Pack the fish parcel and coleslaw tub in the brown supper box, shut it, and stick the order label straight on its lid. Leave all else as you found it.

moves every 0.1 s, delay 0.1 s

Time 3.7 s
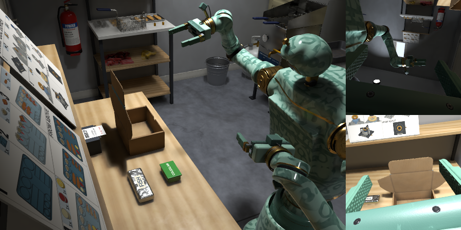C532 R502608559410519460458490590110e576647625 L562647450486519597401488488110e616686369

hold
R501496500 L501497500e501496499
R503489501e502491500 L502490500e504486498
R504481501500500501500e504483501 L503481501500500501500e506476498
R504474502e506474502 L503474501e505471499
R502473501e508469502 L501472500e503470500
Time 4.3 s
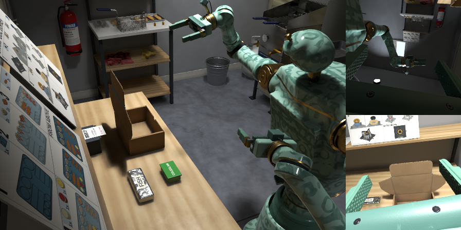C532 R503600559410518460458490590110e577640625 L563640450486519597402487489110e617677368

R500475501e508469502 L500475499e504472500
R499480500e507474502 L500480500e505475501
R500481500e507475502 L500481500e505477502
R500478501e508472502 L499479500e504475502
R499481501e508472502 L499480500e506474501
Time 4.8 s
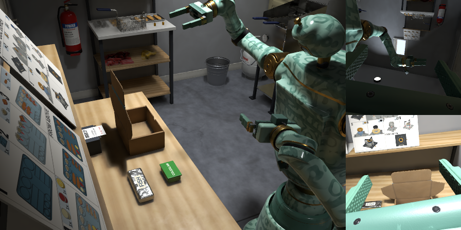C532 R502588559410519460458490590110e582625626 L563628450486519597402487489110e620663369

R499487500500501500500e506479502 L499487500500500499500e507478501
R498495500 L499495499e505489500
R498501499500500499500
hold
hold
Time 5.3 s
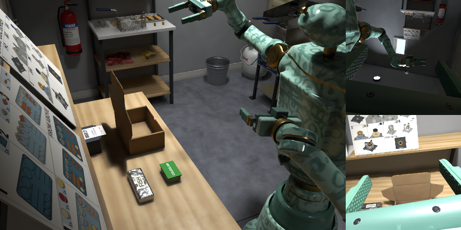C532 R501586558410519460458490590110e583619627 L562625449486519597401488489110e621658369

hold
B500499500
B502494501
L500500501 B506486503
B510476506
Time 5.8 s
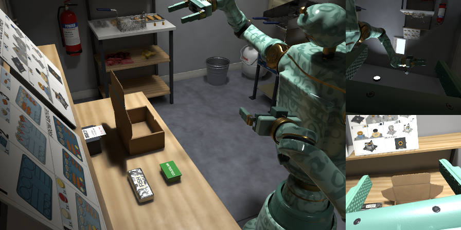C532 R500585560410519460458490590110e581619629 L561625451486519597401488488110e620658371

B513467508
B516458509
B520451511
B522445512
B524440513
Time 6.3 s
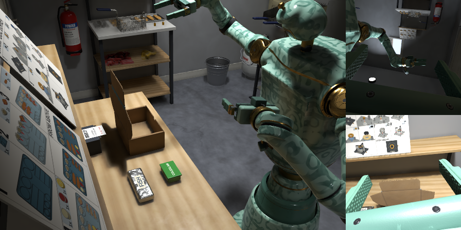C532 R482585574412519457454490588110e561619646 L547625468483519597402488485110e609658390

B525437514
B526436515
B526436515
B526437514
B524440513
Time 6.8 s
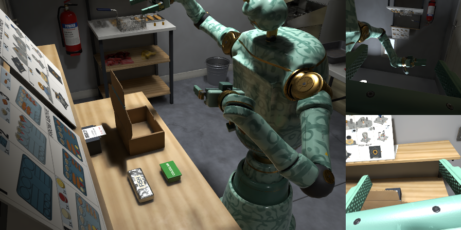C532 R456585594414519452450490586110e531619670 L526625491477519596403488480110e593658416

B522445512
B520451511
B517458509
B513467507
B509477505
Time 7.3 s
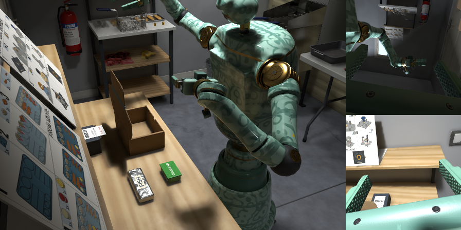C532 R436586608416519449447490584110e508619686 L510625508474519595404488476110e579658435

B505486503
hold
R502499499
hold
hold
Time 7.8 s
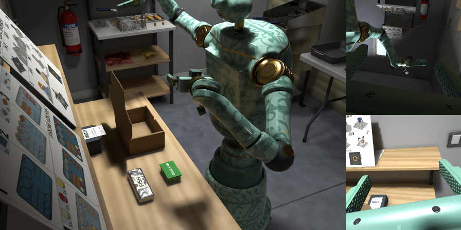C532 R434585609416519449446490584110e505619688 L509625510473519595404488475110e578658437

hold
R500506497494498495460 L490510497496499498465
R499514492487495489460 L478521493491499497500
R497521488480492484460 L466533490486498495500
R496526487476491480469 L459542487482497493500
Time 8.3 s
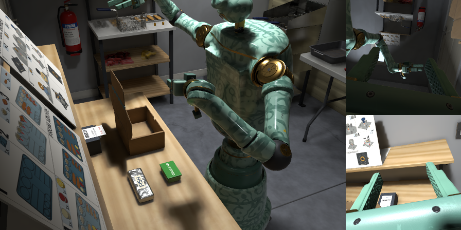C532 R433590606423521440441512580062e504625687 L500633507473531591404489476075e573655437

R496528486473490478500 L459549482479496491500
R497527485473490477500 L462551476477496491500
R498527484476490475500 L466551470474496490500
R498528484480490472500 L470550464472496489500
R497528485482490470500 L475546456471495488500
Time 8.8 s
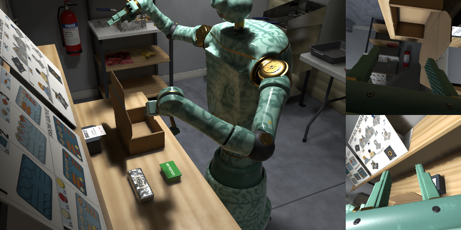C532 R432605598446520418448569551040e499641683 L481659494478570568404496473075e559646439

R497528485483490470500 L479541449470494488500
R498527485484490470500e489523485 L485534441469493488500
R498527485485490469500 L489529439470492489500
R498527485489490467500 L490534450476493491500
R498528485494491466500 L489541468484496494500
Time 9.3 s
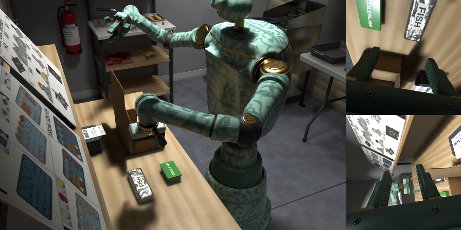C532 R430619590475520405492597523040e493650675 L473679466491596525407500463075e549634441

R498528485496491465500 L491539485492498497500
R498528485496491465500 L493530496
R498527485498491465500 L496516500
R498527485500491465500
R498527485504492466500
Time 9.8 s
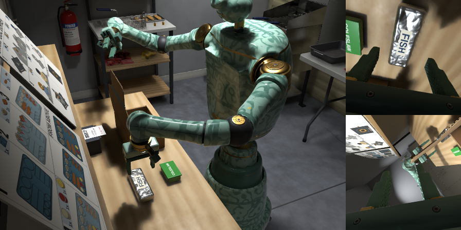C532 R429634581506523403549584523040e484652665 L470692462493598518408501461075e546638444

R498527485508492466500
R498526485509492467500
R498525485509493468500
R499520489507495475500
R499512493505496483500
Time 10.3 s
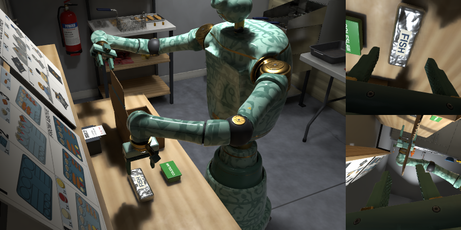C532 R428647574534526410581540542040e474650652 L469692462493598518408500461075e546638444

R500506496503498491500
hold
R501500500
hold
hold
L501500500
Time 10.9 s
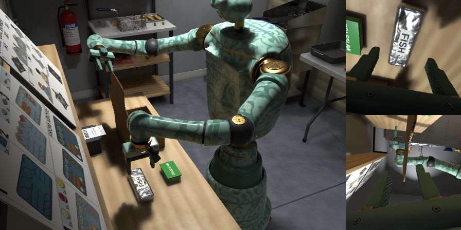C532 R427649573537526411583533545040e473650649 L470691462493598518408500461075e546638444

L500507502
L498520504
L497532507500501500500
L497538508
L497535507
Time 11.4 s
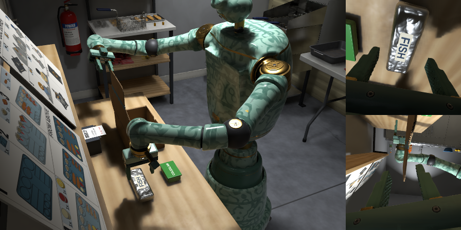C532 R427649573537526411583533545040e473650649 L468703464493598518407501462075e544644447

L498529506
L499522504
L499519504
L499514503
hold
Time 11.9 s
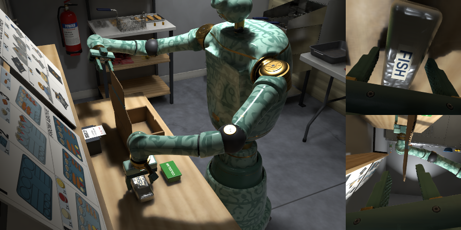C532 R427649573537526411583533545040e473650649 L467716467493598518407501462075e543651450

hold
L501499500
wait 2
L501499500500500500497
L501499500500500500496
hold
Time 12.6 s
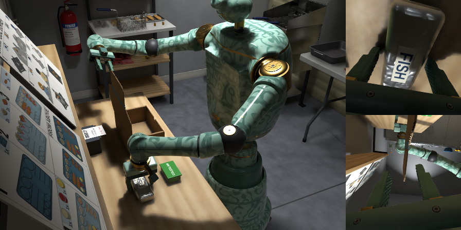C532 R427649573537526411583533545040e473650649 L467716467493598518407500462071e543651450

L500500500500500500497
hold
L500499500500500500497
hold
L501499500500500500497
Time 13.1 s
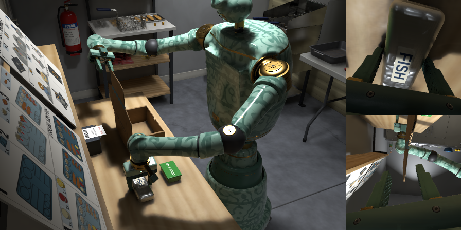C532 R427649573537526411583533545040e473650649 L467716467493598518407500462065e543651450

hold
L501500500500500500497
hold
L500500501500500500497
hold
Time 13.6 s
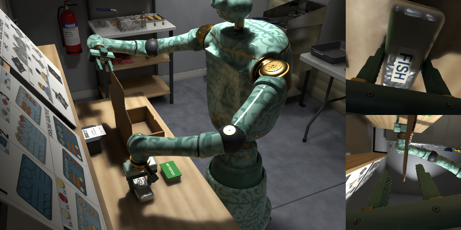C532 R427649573537526411583533545040e473650649 L467716467493598518407500462057e543651450

hold
L500499500500500500497
hold
L501497500
L502487501e503498497
L504474502
L509464506
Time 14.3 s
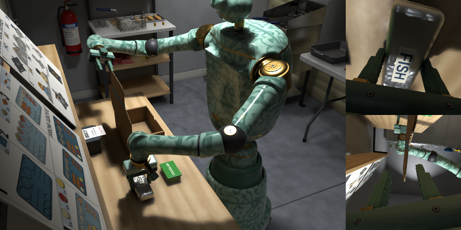C532 R427649573537526411583533545040e473650649 L468711467493598518407500462056e544649449

L516459510
L527460518
L535462526500500500500
L537465534
L532469540
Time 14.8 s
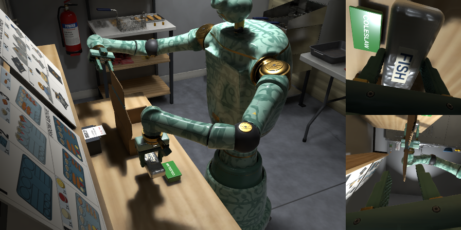C532 R427649573537526411583533545040e473650649 L482691478492598517408499462056e553641441

L516478548
L499487554
L486495557
L480499557e460507533
L478500557501499500500e461508537
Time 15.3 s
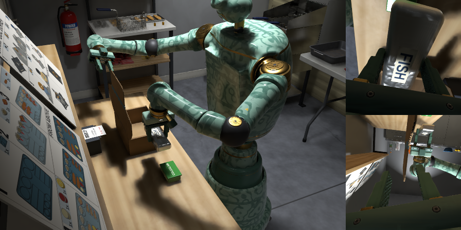C532 R427649573537526411583533545040e473650649 L480685505493598517407500462056e540641450

L477500557e463505540
L477500556e465502543
L477500556
L478500555
L479500552
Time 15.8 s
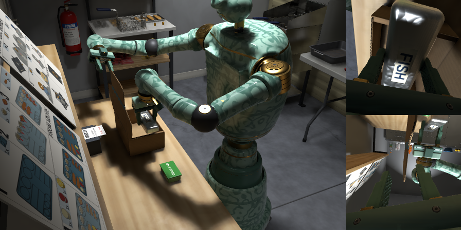C532 R427649573537526411583533545040e473650649 L468686535493598517408501461056e521642473

L483500541
L488499528
L494499514
hold
hold
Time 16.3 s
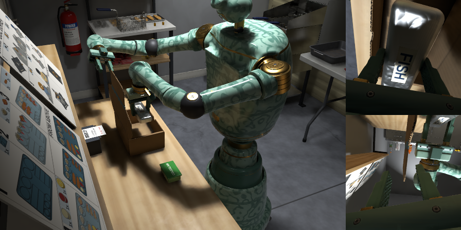C532 R427649573537526411583533545040e473650649 L463686548493598518408500461056e516641485

hold
L500511501
L500524502
L500533502e504523505
L501534501
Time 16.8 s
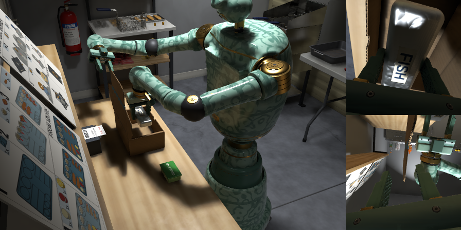C532 R427649573537526411583533545040e473650649 L462695548493598518408500461056e517646487

L502534501
L502532501
L503527501
L504520501
L503515501
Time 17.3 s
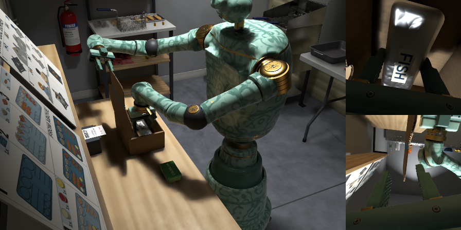C532 R427649573537526411583533545040e473650649 L463711549493598518408500461056e520655488

L503513501
hold
L502502500
hold
hold
hold
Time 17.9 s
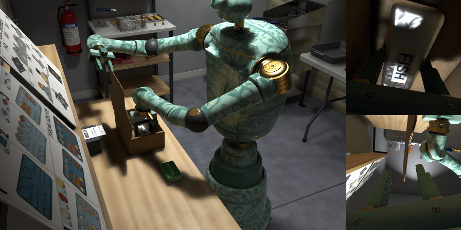C532 R427649573537526411583533545040e473650649 L464715549493598518408500461056e520657489

hold
L500498500
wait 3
L501499500500500500512
hold
hold
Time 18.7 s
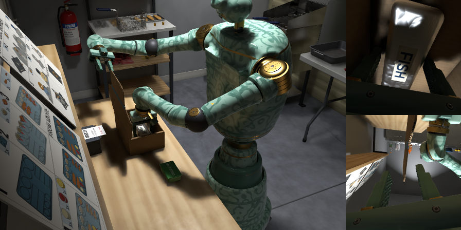C532 R427649573537526411583533545040e473650649 L464715549493598518408500461068e520657489

hold
L500494499
L500483498
L501470497
L502460495e496481490
L504452491499502500500e496476487
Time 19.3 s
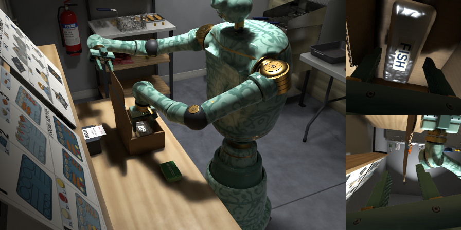C532 R427649573537526411583533545040e473650649 L464703548493598518408500461068e519652486

L506447487499504500500
L512452479497510501500
L519466468493521503500
L523481461490529504500
L524490458489533503500
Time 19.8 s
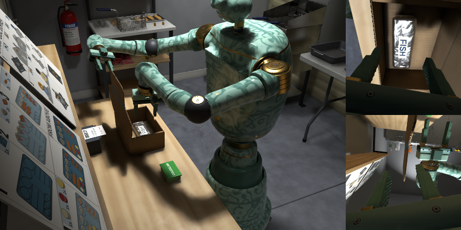C532 R427649573537526411583533545040e473650649 L471683535492599511401493488068e521636472

L524495458489533503500
L524497458489533504500e520484468
L525500458489533504500
L526504457488533503500
L527509455489533503500
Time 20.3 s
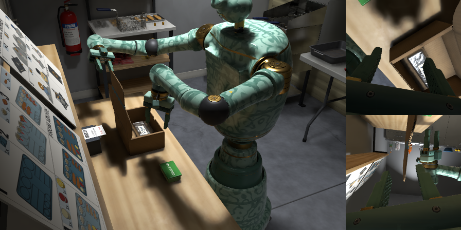C532 R427649573537526411583533545040e473650649 L484682513486599497413489548068e533627454

L528514454489533504500
L529519454489532504500
L529521456490530504500
L525520463491526503500
L519515473493519502500
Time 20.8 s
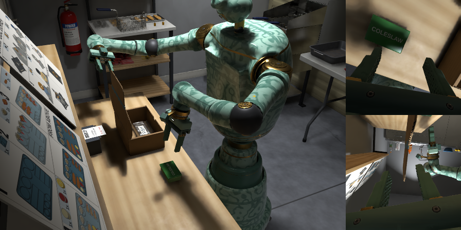C532 R427649573537526411583533545040e473650649 L498692490475596490453497588068e554626438

L511508483496511501500
L505503493
hold
hold
hold
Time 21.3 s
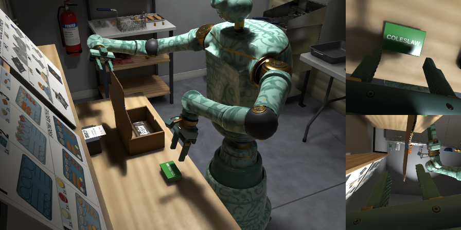C532 R427649573537526411583533545040e473650649 L501694486473596489462500592068e560626436

L498509499500500500538
L495518498
L494523498500501500500
L494523498
L495522498
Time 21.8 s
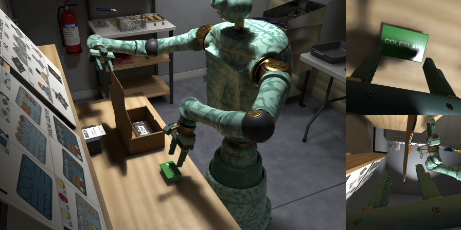C532 R427649573537526411583533545040e473650649 L499703485473596489463500593070e558631437

L496520498
L495518498e498515503
L495517498e498513503
L496516498
L497514498
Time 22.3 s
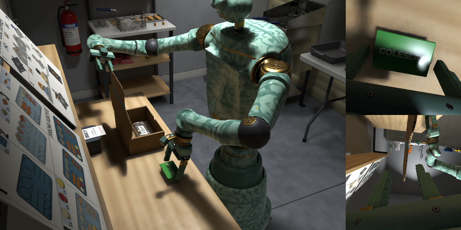C532 R427649573537526411583533545040e473650649 L496713483473596489463500593106e556637438

L498509499
hold
hold
hold
L501499500500500500497
L501499500500500500497
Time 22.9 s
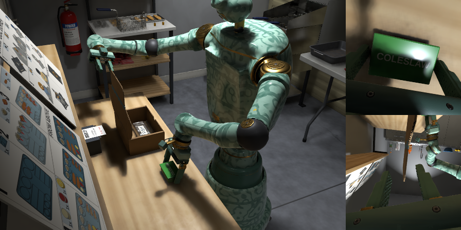C532 R427649573537526411583533545040e473650649 L495716483473596489463500593105e556638438

L501499500500500500497
hold
L500500500500500500497
hold
L500500501500500500497
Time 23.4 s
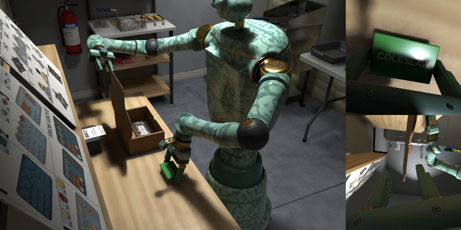C532 R427649573537526411583533545040e473650649 L495716483473596489463500593097e556638438

hold
L501499500500500500497
hold
L500499500500500500497
L500500500
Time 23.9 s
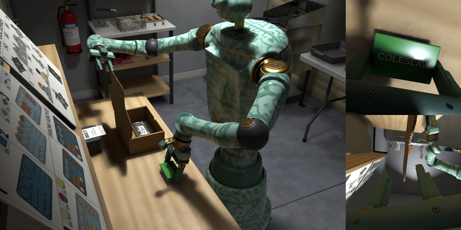C532 R427649573537526411583533545040e473650649 L495715483473596489463500593090e556638438

L500500500500500500497
hold
L501493501500500500497
L500481502500500500497
L498468505500500500497
L496460509500500500497
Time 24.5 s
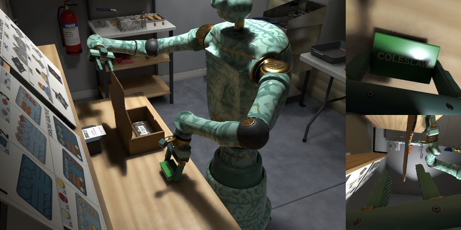C532 R427649573537526411583533545040e473650649 L495710484473596489463500593090e556634438

L492458519500500500497
L487459531500500500497
L481465541500500500497
L475474547499500500497
L470484549
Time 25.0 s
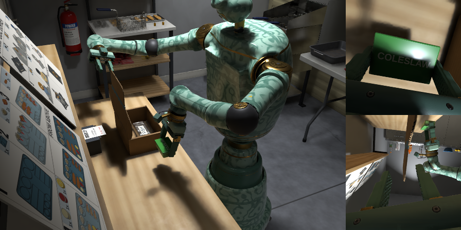C532 R427649573537526411583533545040e473650649 L488691498473596489462500593090e540624447

L465492550500500500500
L463498549e461505545
L463501548501500501500e466508547
L463501548e470507550
L464501547e475505551
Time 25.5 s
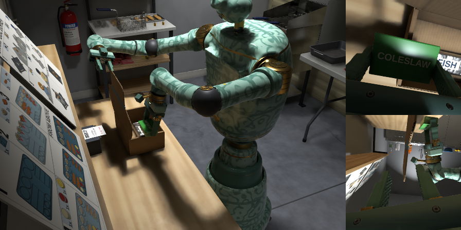C532 R427649573537526411583533545040e473650649 L469688524474596488462501592090e520625472

L469501540500500501497e481506546
L477501529500500501497
L486500517501500501497
L494499507501500502497
L498499501500500501497
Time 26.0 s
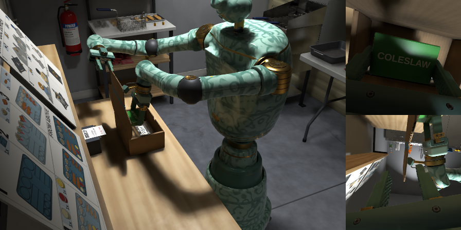C532 R427649573537526411583533545040e473650649 L457689540474596489461500592090e514627488

L500500499500500501497
L500500499500500501497
L501500499500500500497
L501499500500500500497
L500499500500500500497
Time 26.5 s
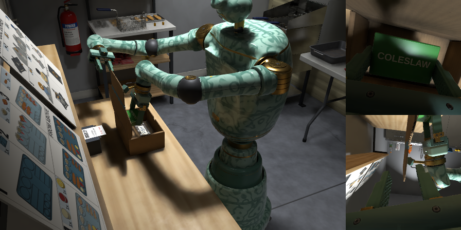C532 R427649573537526411583533545040e473650649 L457689540473596489461500592090e514627488

L500499500500500500497
L501499500500500500497
L499505499500500500497
L495517498500500500497
L493527497500501500497
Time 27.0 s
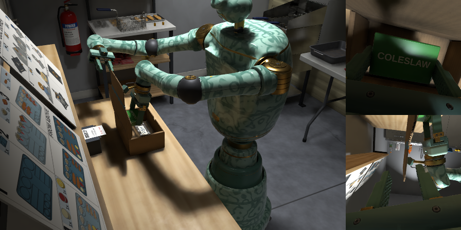C532 R427649573537526411583533545040e473650649 L456691540473596489461500592090e514629489

L492532496
L492531496500500501497
L495527498500500501497
L498522499500500500497
L499519500500500500497
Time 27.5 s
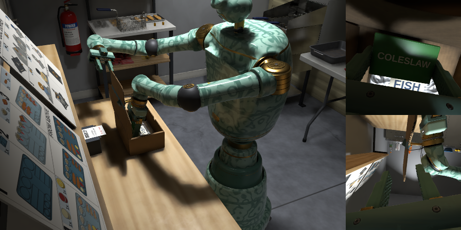C532 R427649573537526411583533545040e473650649 L452706538473596489462500592090e514638492

L500516500
L501515500
L501511500
hold
L501500500
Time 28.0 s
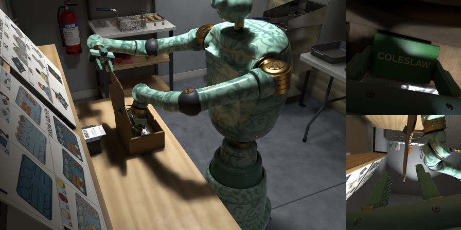C532 R427649573537526411583533545040e473650649 L452714538473596489462500592090e514642493

hold
hold
L500499500500500500514
hold
hold
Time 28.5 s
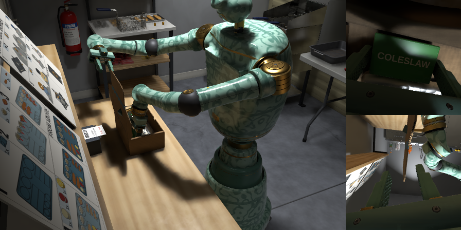C532 R427649573537526411583533545040e473650649 L452714538473596489462500592104e514642493

hold
R503499494500500501500 L501493500
R509499484499499502500 L502482501e499492496
R513499475499499503500 L507468502e499484490
R515499471499499504500 L514458502
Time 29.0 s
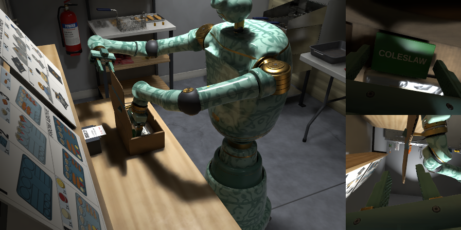C532 R430649567538526411582535545040e473652648 L453707539473596489462500592104e514639491

R514500473497498508500 L522452501501499500500
R511499479493495516500 L529449500502497499500
R508499487491493523500 L533452489504491498500
R505499494489492528500e502506496 L533461472509483497500
R504500499488492530500 L531470457514476496500
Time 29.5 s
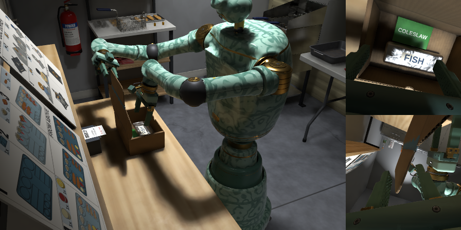C532 R435649558538526411562565545040e473656645 L467683534475597492450494587104e518624476

R506501501488493531500 L530475450516472495500e534505442
R511502504488495532500 L528477450516470494500e538509446
R517503507488498532500 L525477451517470494500
R521505509488499532500 L518476456517470494500
R522506509488499532500 L509475462517469494500
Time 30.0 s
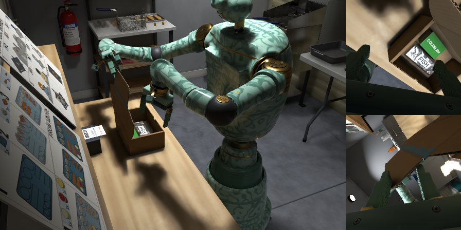C532 R442650560529524408511595529041e480662653 L481670509482598512414479546104e538627449

R521508508488499532500 L498475471517468494500
R521511508488500532500e529521518 L488475478517469494500
R520513507488500532500 L481479484516472495500
R517514506488499532500 L477485489515474496500
R513514504488499532500 L475493493512478497500
